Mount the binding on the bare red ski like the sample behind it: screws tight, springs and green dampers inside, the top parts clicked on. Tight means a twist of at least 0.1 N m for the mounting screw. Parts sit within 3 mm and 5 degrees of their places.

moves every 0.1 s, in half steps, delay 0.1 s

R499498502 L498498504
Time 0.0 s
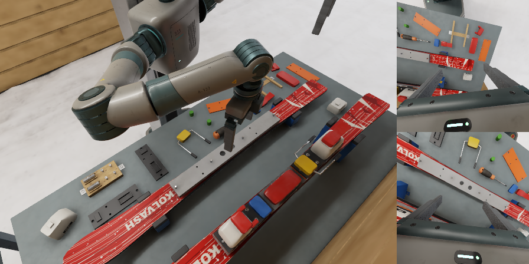C555 R524644349500600500553500585128e443590329 L606613446500600500553500585128e585560528

R499496502 L498496504
R498488504e504492500 L498488504e503494495
R498478504e504480500 L499478502e503482495
R498464504e504466500 L499466502e503470495
R498454504e504456500 L498456504e503458495
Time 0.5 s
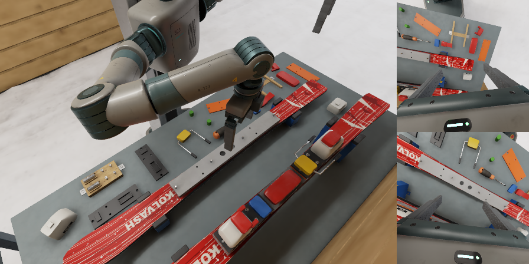C555 R524642349500600500553500585128e443589329 L606611446500600500553500585128e585558528

R499444502e506448501 L498444504e501450494
R499434502e506442501 L498434504e499446493
R499434502e506442501 L499434502e499446493
R498434504e506444501 L499436502e499446493
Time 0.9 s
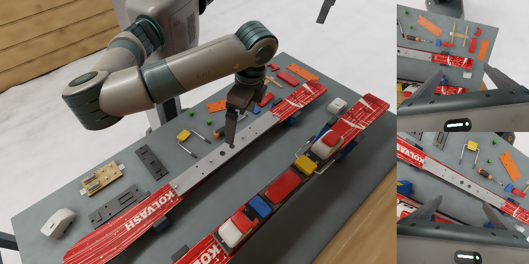C555 R524631349500600500553500585128e443578329 L606600446500600500553500585128e585548528

R498440504e506446501 L498440504e501448494
R498444504e506448501 L498446504e503450495
R499446502e506448501 L498446504e503450495
R499444502e506446501 L498444504e503450495
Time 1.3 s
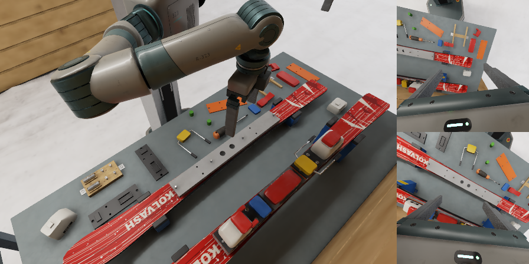C555 R524623349500600500553500585128e443572330 L606592446500600500553500585128e584541528

R499444502e506446501 L498444504e503450495
R500446504e506448501 L498446504e503450495
R500444504e506448501 L498446504e503450495
R498446504e506448501 L499446502e503450495
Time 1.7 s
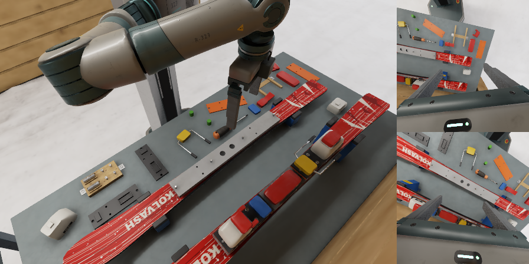C555 R524614349500600500553500585128e443563330 L606583446500600500553500585128e584532528

R498442504e504446500 L499444502e501448494
R498446504e504448500 L499446502e503448495
R498444504e504446500 L498444504e503448495
R499444502e504446500 L498444504e503448495
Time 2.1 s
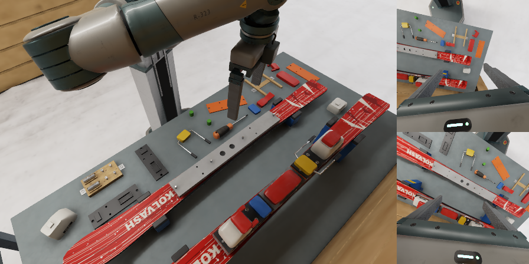C555 R524604349500600500553500585128e443552329 L606573446500600500553500585128e584521528

R499440502e506444501 L498442504e503448495
R499442502e506446501 L498444504e503448495
R498442504e506446501 L498444504e503448495
R498442504e506446501 L498444504e501448494
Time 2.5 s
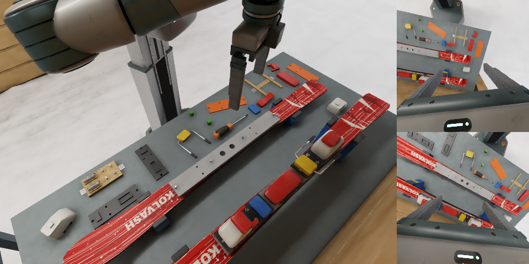C555 R524595349500600500553500585128e443542329 L606564446500600500553500585128e584512528

R498444504e506448501 L498446504e501450494
R498448504e506450501 L498448504e503452495
R498450504e507450499 L498450504e503452495
R498454504e505450498 L500454504e504452496
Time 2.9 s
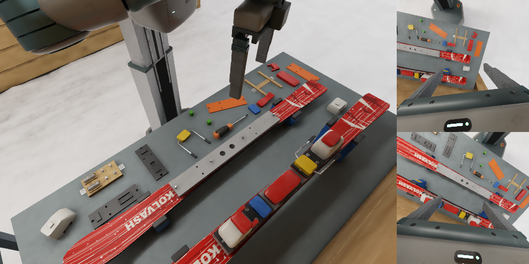C555 R524587349500600500553500585128e443536330 L606556446500600500553500585128e584505528

R498462504e505456498 L500462504e504458496
R498472504e505470498 L498472504e504472496
hold
hold
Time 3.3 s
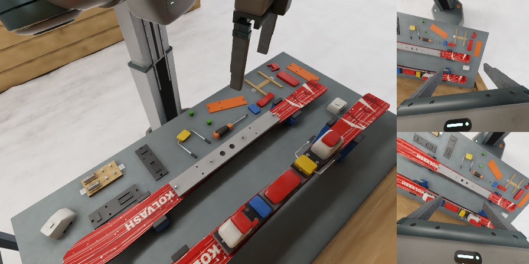C555 R524581349500600500553500585128e443528329 L606550446500600500553500585128e585498528

hold
hold
B501497495
B502491482
B504482465
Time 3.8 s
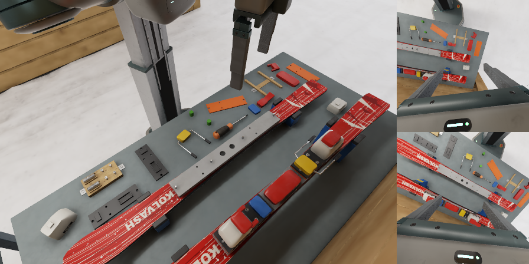C555 R524581349500600500554500584128e442528329 L606550446500600500553500584128e585497527

B505475450
B506469439
B506466434
R494498499 L494496499 B506466434
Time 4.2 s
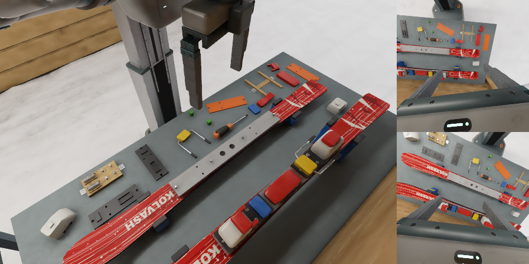C555 R501581332499600500565500576128e416528323 L595550416500600500564500576128e585497499

B505470441
B505476452
B503484468
B501493485
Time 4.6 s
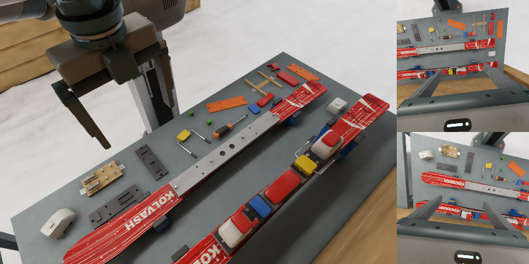C555 R462581311501600501578499563128e378528320 L571550377501600501578499563128e578497461

hold
hold
hold
hold
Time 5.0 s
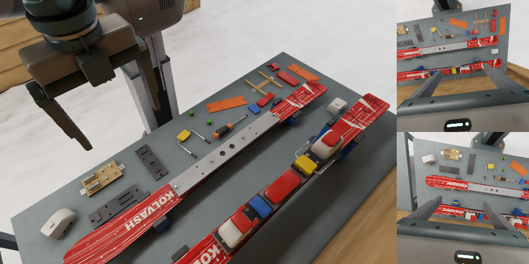C555 R462581312500600500579500562128e378528320 L571550376500600500578500562128e578497460

hold
hold
hold
hold
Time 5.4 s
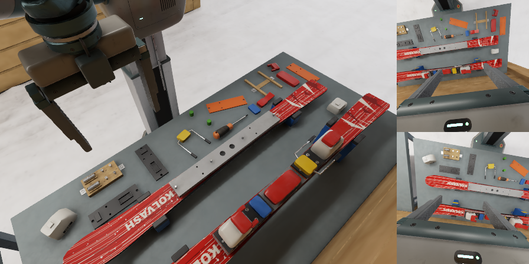C555 R460581311500600500579500562128e377528320 L570550375500600500579500562128e578497459

hold
R487520503500488500500 L495522515500508500460
R467548499500474500500 L481546524500520500460
R441586493500454500500 L468582537500534500460
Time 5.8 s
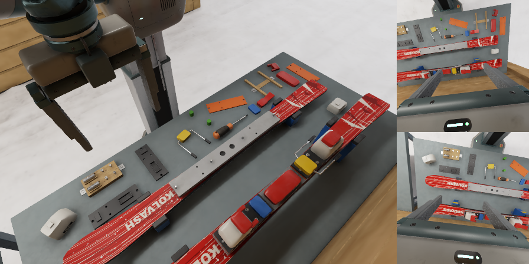C555 R461582311500600500578500563128e377528320 L570550375500600500579500561113e578497459

R424612491500438500500 L460608549500544500484e544544533
R413632490500428500500 L454630560500552500500e549554536
R408642492500424500500 L452638565500556500500e548558533
R408646492500422500500 L450644569499558502500e547566526
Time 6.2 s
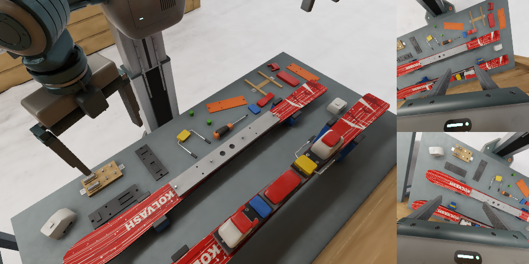C555 R448602309500600501550500586128e362543321 L563570383501600500592499539072e587506467

R408648492498420499500 L451644567499558502500e544568520
R411648491498420499500 L451644567501558503500e541570512
R411648491498420499500 L449644566501558503500e536572505
R413650490499420502500 L449644566501558503500e532574498
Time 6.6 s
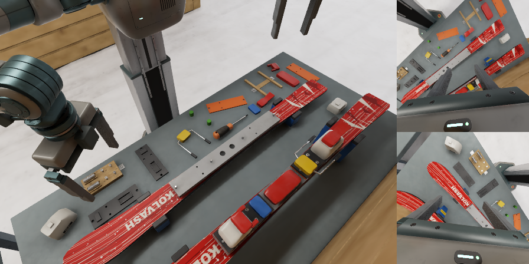C555 R434623307500600500513500599128e351552325 L556591392501600500599499510072e592514469

R415650491499422502500 L449646566500560500500e530574493
R423644493498424499500 L449644566500560500500
R431634494498430499500 L450646564500558500500
R448612496498442499500 L450646564499558502500
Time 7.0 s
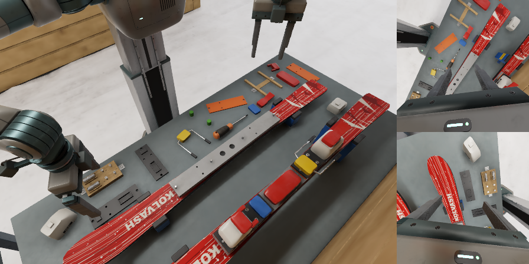C555 R419652305500600500463500593128e340562332 L547618404501600500596499472072e598529467

R465588498498456499500 L452646565499558502500e515592470
R483556498498474499500 L452646565499558502500
R493532501 L452646565499558502500
R498514504 L451646563499558502500
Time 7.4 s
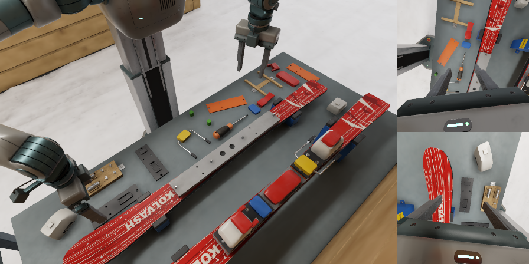C555 R413665305500600500443500582128e340565332 L540640413501600500584500445072e600541464

R500506504 L452646563500558500500
Re504502497 L453646562500560500500e490618457
Re511494492 L454646560500558500500e487622464
L458638553499556502500e485640490
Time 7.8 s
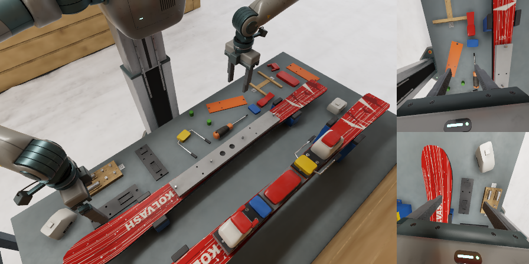C555 R413668305500600500441500581128e340566332 L532665423500600500561500421072e600560457

L462628548499550502500e488654523
L472606538497540501500e488640541
L484582528498530499500e488610541
L492554516498518499500e491566527
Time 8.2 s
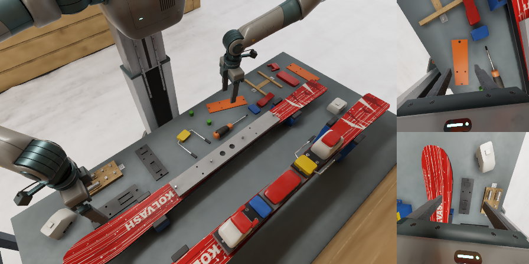C555 R413668304500600500442500581128e340565332 L526687431500600500535501406072e598584458

L496532507e494536513
hold
L499506502
hold
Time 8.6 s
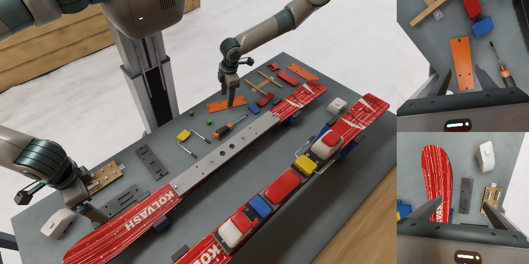C555 R413668305500600500442500581128e340565332 L524694432500600500527500404072e597593461

L500502504
hold
hold
hold
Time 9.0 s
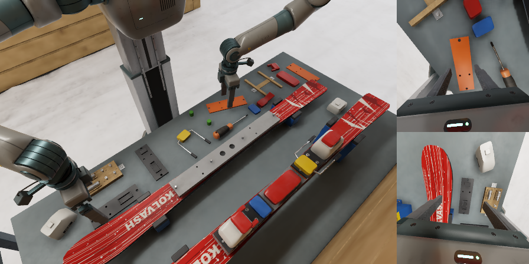C555 R413668305500600500442500581128e340565332 L524694432500600500527500404072e597593461

hold
hold
hold
R500496504
L500498504
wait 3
L503508499
L504518497
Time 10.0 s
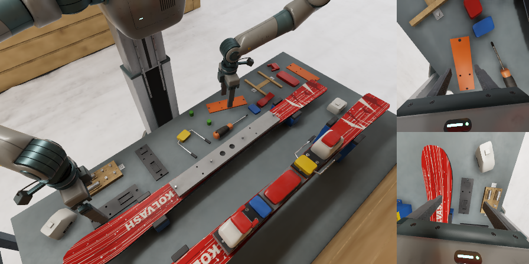C555 R413667305500600500442500581128e340565332 L524695432500600500527500404072e597593461

L503526499500502500500
L502530501
L501524503
L501516503
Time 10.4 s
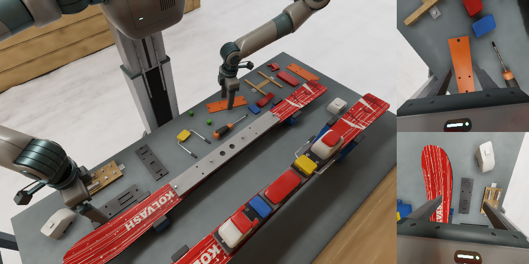C555 R413667305500600500442500581128e340565332 L525699432500600500527500404072e596596461

hold
L499504502
hold
hold
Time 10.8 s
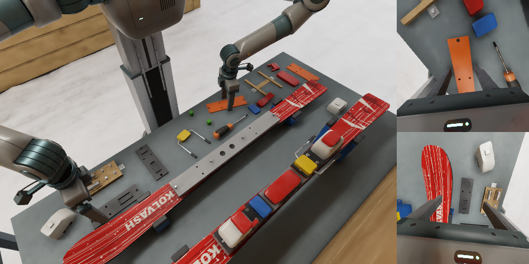C555 R413667305500600500442500581128e340565332 L525700432500600500527500404072e596596461

hold
L501498503500500500460
L501498503500500500460
L501498503500500500460
L501500503500500500490
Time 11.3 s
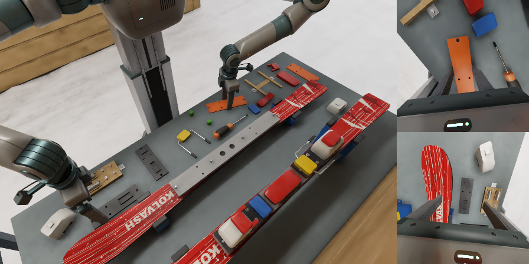C555 R413667305500600500442500581128e340565332 L525700432500600500527500404057e596597461

L501498503500500500490
L501492503500500500490
L500480500500498500500
L502452487500490500500
L505424469500482500500
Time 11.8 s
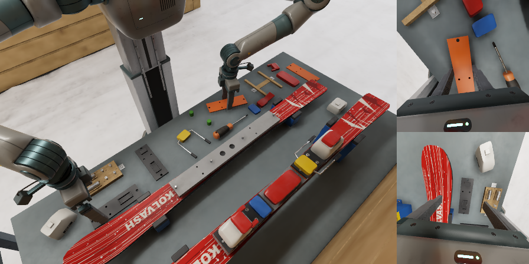C555 R413667305500600500442500581128e340565332 L525699432500600500527500404057e596596461

L509406437500474500500
L515400409500470500500
L518404388500468500500e497422443
L522412377500466500500e492426440
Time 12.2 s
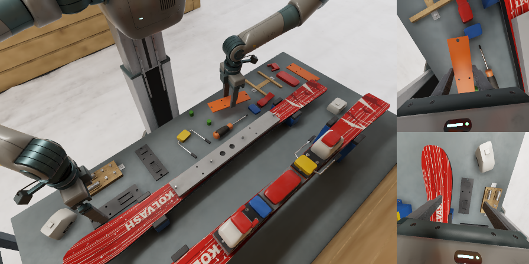C555 R413667305500600500442500581128e340565332 L527684421500600500541500409057e597587457

L524426378500468500500e488438443
L525442387498470499500e487452451
R500496504 L526460408498476499500
L526474430497482501500
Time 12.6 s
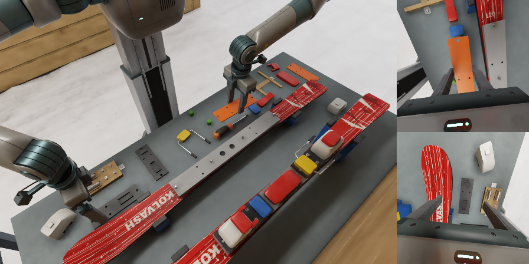C555 R413667305500600500442500581128e340565332 L531672399500600501558500419057e595575446

L520486456
L515494474
L510498489498498499500
hold
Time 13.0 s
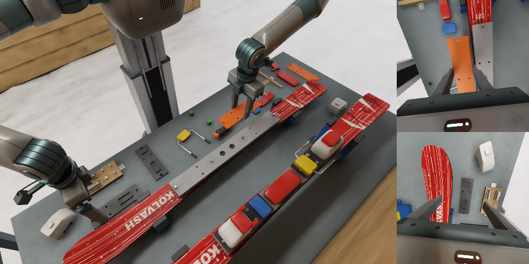C555 R413667305500600500442500581128e340565332 L534670392500600500562500421057e594574445

L503498499
hold
hold
hold
L520498488
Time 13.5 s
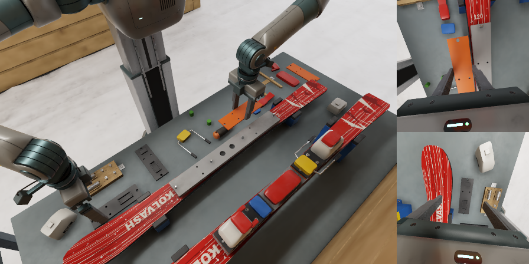C555 R413667305500600500442500581128e340565332 L534670392500600500562500421057e594574445

L541498471
L571500457
L589504453500500500500
L584516462
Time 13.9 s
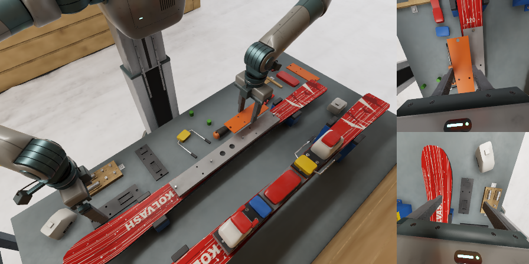C555 R413667305500600500442500581128e340565332 L543671386500600500562500421057e595573446

L564526474
L535528488
L515520496
L504512500
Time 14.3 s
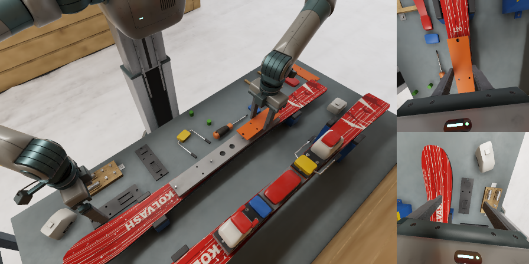C555 R413667305500600500442500581128e340565332 L552675382500600500562500421057e596574448

hold
hold
L501500503
hold
hold
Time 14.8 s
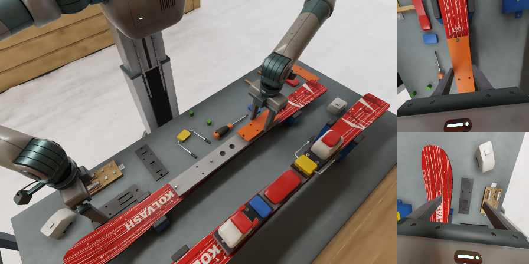C555 R413667305500600500442500581128e340565332 L552676382500600500562500421057e595576448

L498502504
L498504504
L498508504
L499508502
L501512503e496502491
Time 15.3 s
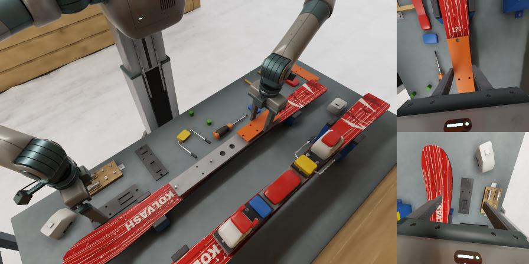C555 R413667305500600500442500581128e340565332 L552677382500600500562500421057e595576448

L499514502
L501514503
L500514504
L500510504
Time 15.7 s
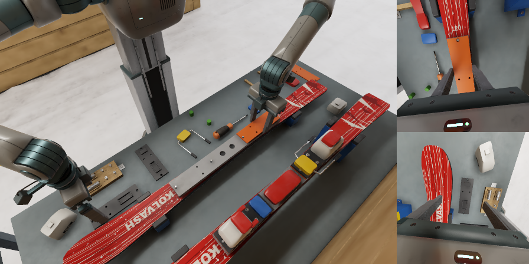C555 R413667305500600500442500581128e340565332 L552679382500600500562500421057e595577447

hold
hold
L501504503500500500515
hold
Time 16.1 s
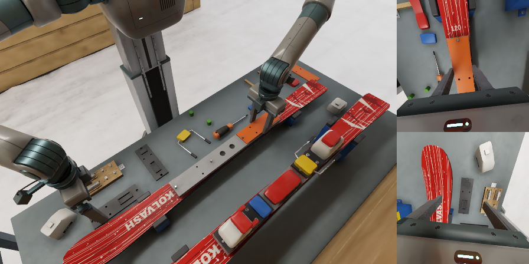C555 R413667305500600500442500581128e340565332 L552680382500600500562500421062e595577447

hold
hold
L498494504
L500484504
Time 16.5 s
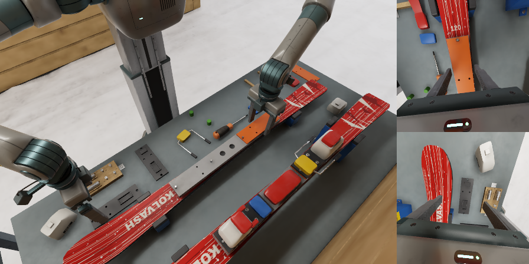C555 R413667305500600500442500581128e340565332 L552681382500600500562500421072e595578447

L504472509500498500500
L525464535500486500500
L549464567500470500500
L578474604500456500500
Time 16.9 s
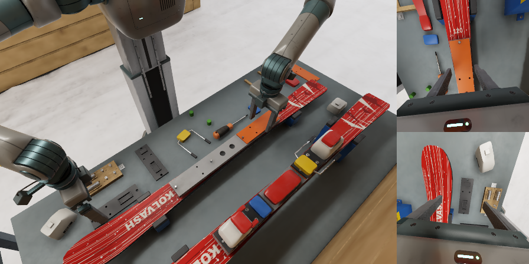C555 R413667305500600500442500581128e340565332 L553677384500600500565500424072e596576448

L595486626500446500500e546482644
L604496640500442500500e539486658
L605504642500440500500e528490662
L605508642500440500500e518492666
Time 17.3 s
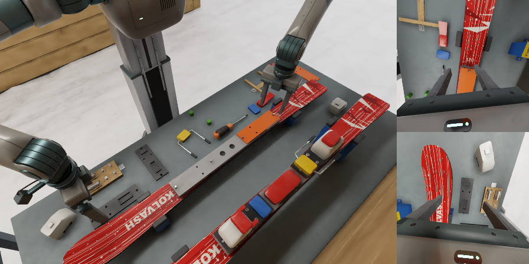C555 R413667305500600500442500581128e340565332 L571674407500600500587500450072e605572478

L605512642502440501500
L605512642502440501500
L607516643502440501500
L607518643500438500500
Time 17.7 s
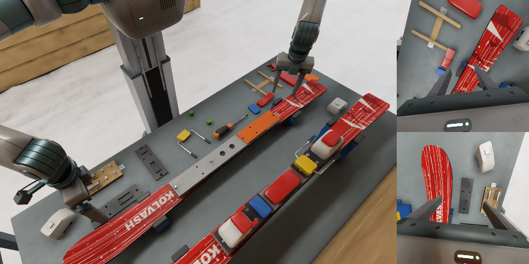C555 R413667305500600500442500581128e340565332 L587676427500600500598500478072e605572499

L607520643500438500500e473492634
L605522642501440498500e469492619
L606524641501440498500e468490605
L604528640501440498500e468492591
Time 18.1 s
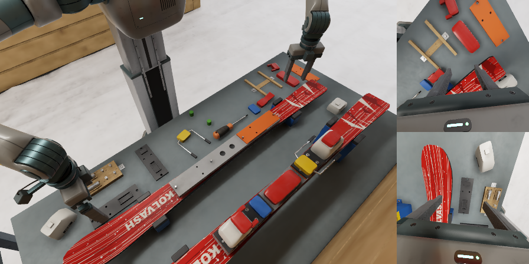C555 R413667305500600500442500581128e340565332 L605680451499600500599501513072e601571522

L603532639501440498500
L597538632501444498500
L587542620501448498500
L570544593501456498500
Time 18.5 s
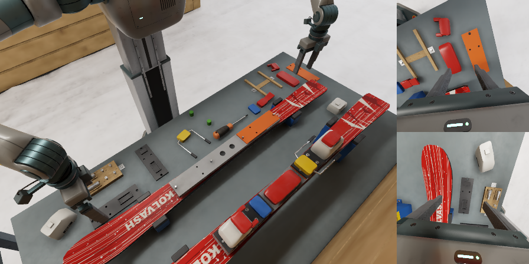C555 R413667305500600500442500581128e340565332 L623687475499600500587500549072e595570539

L549542567501466498500
L527534536
L512522517
L502512505
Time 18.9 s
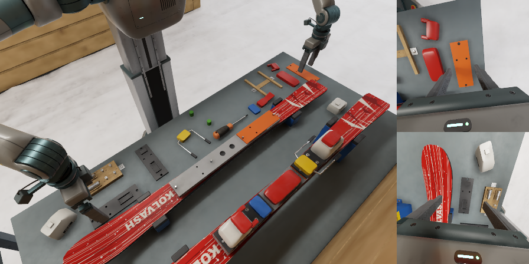C555 R413667305500600500442500581128e340565332 L630693484500600500579500561072e595571539

L499506502500498500500
hold
hold
hold
